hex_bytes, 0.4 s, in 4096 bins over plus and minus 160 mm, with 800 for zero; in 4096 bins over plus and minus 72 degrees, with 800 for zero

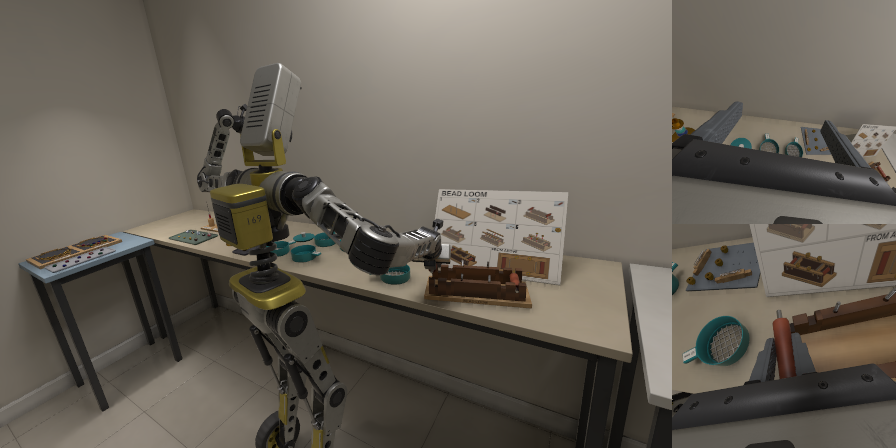R 263 493 1021, 26 67 70, 94 1 -35, 23. L -286 67 1535, 72 43 55, 66 -18 -73, 110. Base. Camera 592, -3 31 95, 99 11 0

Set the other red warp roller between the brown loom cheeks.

7EA814818800800800FFF800800800800800800000800800800
